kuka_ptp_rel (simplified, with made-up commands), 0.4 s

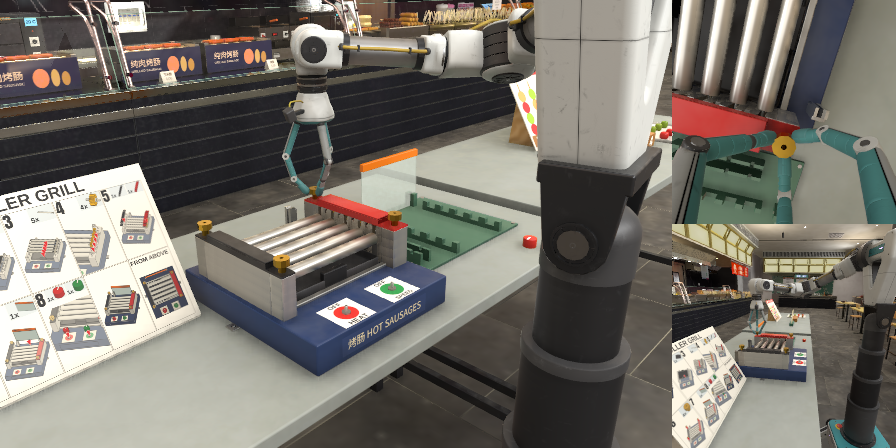R joints 56 41 -61 91 65 -94 66, 614 -264 938, 0 1 -100, 92 -39 0, 20, tips 0 -16 199, 15 8 199, -14 9 199. Torso joints 491. Base. Camera -140 641 1326, 57 -73 -37, -80 -61 -2

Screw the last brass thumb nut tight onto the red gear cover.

PTP_REL {A1 -3.97, A2 -2.35, A3 6.50, A4 -0.12, A5 -4.11, A6 -3.71, A7 46.89}
GRIP(4.5)
